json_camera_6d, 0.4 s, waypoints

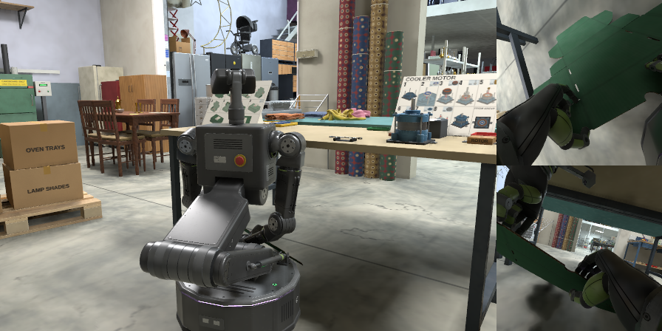R 51 366 1969, 10 47 88, 55 -76 34, 33, tips 15 23 124, 21 71 125, 4 72 125, -13 72 122, -27 74 109. L -88 286 2029, -40 89 -25, -21 -35 -92, 36, tips 16 -14 116, 16 -87 118, 6 -45 62, -10 -43 56, -22 -42 51. Base. Camera 968, -1 -98 -18
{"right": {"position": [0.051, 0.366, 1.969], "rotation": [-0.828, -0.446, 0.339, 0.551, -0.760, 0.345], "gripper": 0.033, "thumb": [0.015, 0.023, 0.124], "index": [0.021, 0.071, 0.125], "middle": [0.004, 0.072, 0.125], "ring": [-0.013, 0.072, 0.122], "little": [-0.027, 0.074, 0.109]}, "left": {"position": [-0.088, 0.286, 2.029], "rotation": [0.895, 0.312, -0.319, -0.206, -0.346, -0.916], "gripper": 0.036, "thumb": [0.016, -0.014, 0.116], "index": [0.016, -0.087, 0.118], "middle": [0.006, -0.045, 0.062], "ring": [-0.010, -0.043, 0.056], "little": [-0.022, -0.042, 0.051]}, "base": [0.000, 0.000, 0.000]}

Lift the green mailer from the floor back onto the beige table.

{"right": {"position": [0.051, 0.366, 1.968], "rotation": [-0.829, -0.446, 0.339, 0.550, -0.760, 0.345], "gripper": 0.023, "thumb": [0.015, 0.028, 0.124], "index": [0.021, 0.064, 0.126], "middle": [0.004, 0.066, 0.125], "ring": [-0.013, 0.066, 0.122], "little": [-0.027, 0.068, 0.109]}, "left": {"position": [-0.088, 0.286, 2.028], "rotation": [0.895, 0.312, -0.319, -0.206, -0.346, -0.915], "gripper": 0.022, "thumb": [0.016, -0.037, 0.107], "index": [0.018, -0.056, 0.109], "middle": [0.006, -0.045, 0.062], "ring": [-0.010, -0.043, 0.056], "little": [-0.022, -0.042, 0.051]}, "base": [0.000, 0.000, 0.000]}
